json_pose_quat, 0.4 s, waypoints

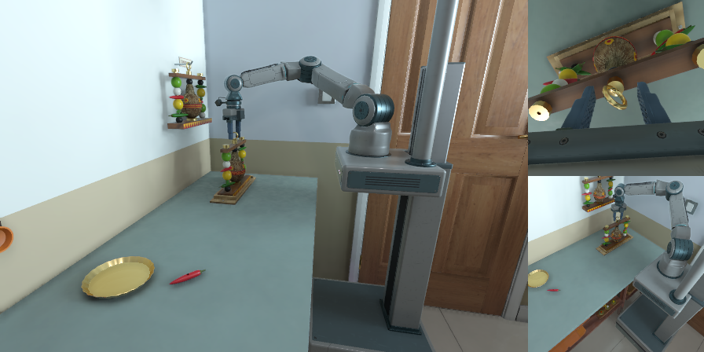R 620 -107 254, 0 0 -100, -28 -96 0, 50. Base. Camera 265 1097 434, 17 -94 -28, -98 -18 1
{"arm": {"position": [0.620, -0.107, 0.254], "rotation": [0.000, 0.990, -0.143, -0.001], "gripper": 0.050}, "base": [0.000, 0.000, 0.000]}

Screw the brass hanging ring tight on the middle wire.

{"arm": {"position": [0.620, -0.107, 0.253], "rotation": [0.000, 0.990, -0.144, -0.001], "gripper": 0.010}}
